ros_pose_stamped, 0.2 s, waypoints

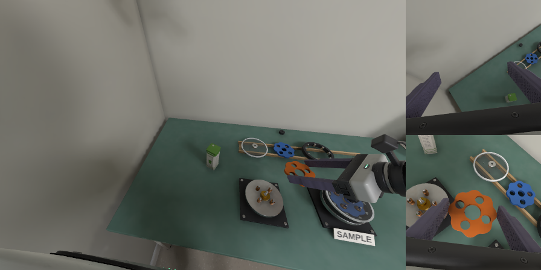R 434 -269 123, 47 45 -76, 69 -72 1, 92. L 587 183 602, 57 -31 -76, -48 -88 0, 128. Base. Camera 151 13 517, 71 11 -70, 16 -99 0
right_pose: {position: {x: 0.4336, y: -0.2686, z: 0.1234}, orientation: {x: -0.869, y: -0.352, z: -0.324, w: 0.126}}
right_gripper: {position: 0.0918}
left_pose: {position: {x: 0.5865, y: 0.1832, z: 0.6021}, orientation: {x: 0.909, y: -0.231, z: 0.337, w: 0.086}}
left_gripper: {position: 0.1280}
base: {forward: 0.0000, left: 0.0000, turn_left: 0.000}

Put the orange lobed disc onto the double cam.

right_pose: {position: {x: 0.3857, y: -0.1977, z: 0.1128}, orientation: {x: -0.793, y: -0.500, z: -0.296, w: 0.184}}
right_gripper: {position: 0.0825}
left_pose: {position: {x: 0.5861, y: 0.1833, z: 0.6021}, orientation: {x: 0.909, y: -0.231, z: 0.337, w: 0.086}}
base: {forward: -0.0006, left: 0.0000, turn_left: 0.000}
